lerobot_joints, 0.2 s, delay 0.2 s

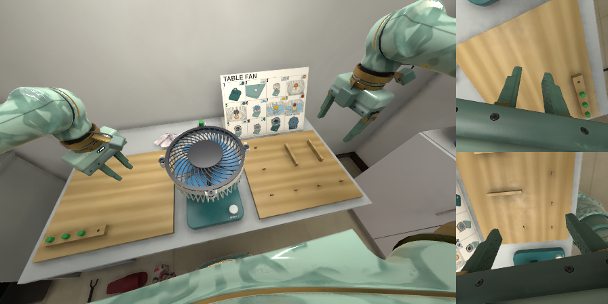R joints 120 79 -103 118 139 -119 -17, 386 -382 1072, 0 0 -100, -99 -11 0, 92. L joints 86 55 -81 116 124 -110 -31, 424 231 985, -4 -7 -100, -80 60 -1, 30. Torso joints 338. Base. Camera 139 -16 1366, 59 -13 -79, -22 -98 0
{"right_j1.pos": 119.8, "right_j2.pos": 78.6, "right_j3.pos": -103.2, "right_j4.pos": 118.3, "right_j5.pos": 138.6, "right_j6.pos": -118.5, "right_j7.pos": -16.9, "right_grip.pos": 84, "left_j1.pos": 85.7, "left_j2.pos": 54.9, "left_j3.pos": -81.0, "left_j4.pos": 115.6, "left_j5.pos": 123.6, "left_j6.pos": -109.9, "left_j7.pos": -31.2, "left_grip.pos": 27, "t1.pos": 337.9, "forward.pos": 0.0, "left.pos": 0.0, "turn_left.pos": 0.0}

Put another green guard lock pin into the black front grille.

{"right_j1.pos": 119.8, "right_j2.pos": 78.6, "right_j3.pos": -103.2, "right_j4.pos": 118.3, "right_j5.pos": 138.5, "right_j6.pos": -118.5, "right_j7.pos": -16.9, "right_grip.pos": 84, "left_j1.pos": 73.0, "left_j2.pos": 71.8, "left_j3.pos": -78.7, "left_j4.pos": 119.4, "left_j5.pos": 114.0, "left_j6.pos": -98.6, "left_j7.pos": -47.9, "left_grip.pos": 27, "t1.pos": 337.9, "forward.pos": 0.0, "left.pos": -0.1, "turn_left.pos": 0.0}
